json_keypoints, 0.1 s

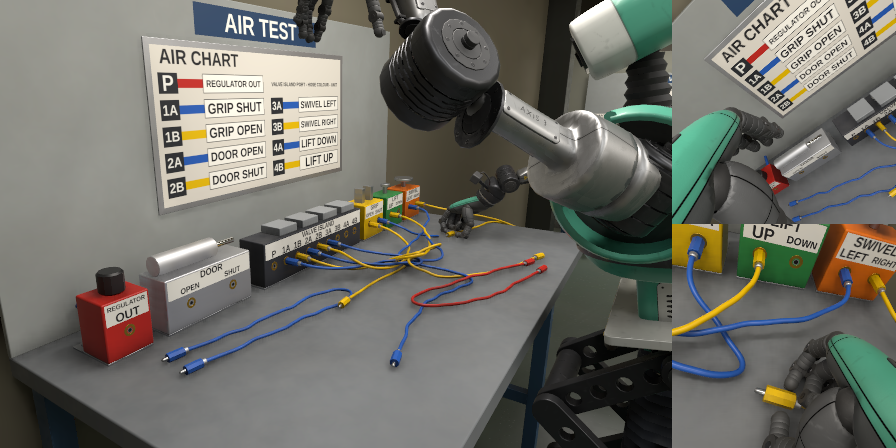R 507 -378 -4, 14 32 -94, 93 -37 1, 11, tips 17 28 106, 18 66 108, 6 43 74, -10 40 66, -21 39 60. L 470 239 487, 0 0 -100, -100 0 0, 96, tips 15 12 123, 21 -106 124, 4 -106 125, -13 -107 122, -28 -104 102. Base. Camera 35 911 404, 54 -80 -27, -83 -56 0
{"right": {"points": [490.3, -416.5, 108.5, 492.0, -372.1, -4.0, 521.1, -383.6, -3.8], "thumb": [17.4, 28.2, 105.9], "index": [17.8, 65.8, 107.6], "middle": [6.3, 43.1, 73.8], "ring": [-9.9, 40.3, 65.8], "little": [-21.4, 39.1, 59.7]}, "left": {"points": [470.0, 238.8, 607.4, 411.6, 238.9, 487.6, 527.6, 238.8, 487.2], "thumb": [15.1, 12.0, 123.1], "index": [21.1, -105.7, 124.2], "middle": [4.0, -106.2, 125.3], "ring": [-12.6, -106.9, 121.5], "little": [-28.1, -104.4, 102.2]}, "base": [0.0, 0.0, 0.000]}

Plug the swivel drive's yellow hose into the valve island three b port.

{"right": {"points": [490.2, -416.6, 108.1, 492.6, -372.6, -4.5, 520.2, -383.4, -4.2], "thumb": [17.4, 30.2, 105.9], "index": [17.8, 62.8, 107.6], "middle": [6.3, 43.2, 74.0], "ring": [-10.0, 40.4, 65.9], "little": [-21.4, 39.1, 59.9]}, "left": {"points": [470.1, 238.9, 607.2, 411.8, 238.9, 487.4, 527.8, 238.9, 487.1]}, "base": [0.1, 0.0, 0.000]}
